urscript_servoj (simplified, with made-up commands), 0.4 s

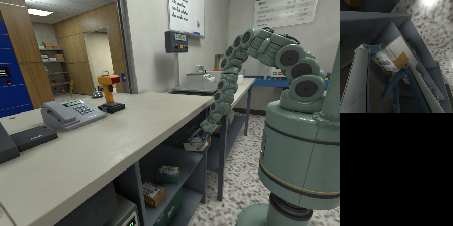R joints 8 21 21 32 -4 -12 -134, 502 -85 643, 47 -1 -88, 2 100 0, 84, tips 0 -64 197, -38 12 116, 24 33 194, -24 32 195, -95 -31 192. Torso joints 74. Camera 135 767 1167, 52 -79 -32, -84 -53 -6
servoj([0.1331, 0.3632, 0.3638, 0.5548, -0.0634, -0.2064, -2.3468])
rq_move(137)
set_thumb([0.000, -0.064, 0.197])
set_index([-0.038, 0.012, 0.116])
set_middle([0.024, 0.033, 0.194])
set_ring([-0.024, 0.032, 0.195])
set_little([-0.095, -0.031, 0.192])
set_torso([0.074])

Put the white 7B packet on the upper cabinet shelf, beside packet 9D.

servoj([-0.1714, 0.4819, 0.4481, 0.4619, -0.4606, -0.2649, -1.8916])
rq_move(158)
set_thumb([0.000, -0.050, 0.197])
set_middle([0.020, 0.027, 0.193])
set_ring([-0.019, 0.026, 0.194])
set_torso([0.072])
